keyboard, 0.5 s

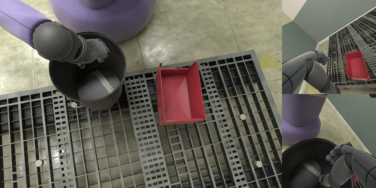R -109 543 244, -18 98 -12, 79 22 58, 42, tips 16 11 105, 26 69 106, 7 69 106. L 186 347 376, 0 100 0, -64 0 77, 83, tips 17 11 104, 26 -92 107, 7 -92 107. Camera 960, 7 96 25, 100 -7 0

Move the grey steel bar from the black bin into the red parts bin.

R> d8 f113 w4 i1 l1
